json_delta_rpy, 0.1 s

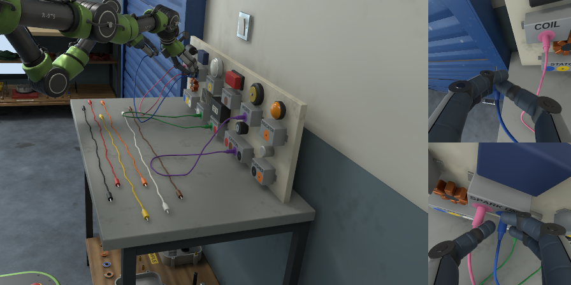R 729 305 178, 63 -8 -78, 30 -89 33, 11, tips 0 -14 143, 12 10 144, -12 19 147. L 634 496 205, 74 36 -57, 13 -91 -40, 0, tips 0 3 141, 12 2 144, -12 -14 148. Base. Camera 229 -1190 580, 35 85 -39, 93 -34 9

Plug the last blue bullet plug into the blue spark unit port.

{"right": {"position": {"x": -6.4, "y": -0.4, "z": 5.3}, "grip": 0.25, "index": {"index_x": 0.0, "index_y": 1.9, "index_z": 0.2}}, "left": {"position": {"x": 0.8, "y": -3.9, "z": 0.2}, "rotation": {"roll": 0.0, "pitch": 0.0, "yaw": -0.2}}}
